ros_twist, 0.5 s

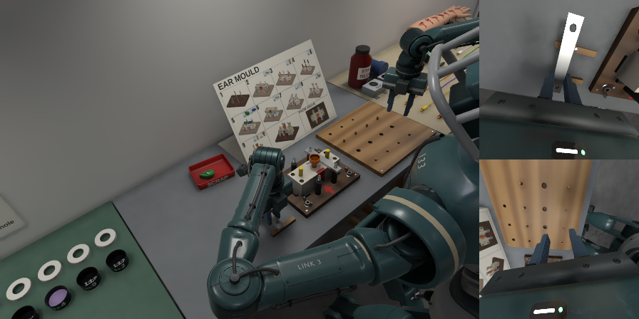R 338 -224 136, 0 0 -100, -96 -30 0, 38. L 349 280 34, 0 -1 -100, 1 -100 1, 19. Base. Camera -76 621 751, 63 -39 -67, -60 -79 -10

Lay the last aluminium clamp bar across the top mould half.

right_twist: {linear: {x: 0.000, y: 0.000, z: 0.000}, angular: {x: 0.00, y: 0.00, z: 0.00}}
right_gripper: {position: 0.038}
left_twist: {linear: {x: 0.011, y: -0.117, z: 0.143}, angular: {x: 0.00, y: 0.00, z: -0.01}}
left_gripper: {position: 0.000}
cmd_vel: {linear: {x: 0.000, y: 0.000}, angular: {z: 0.000}}
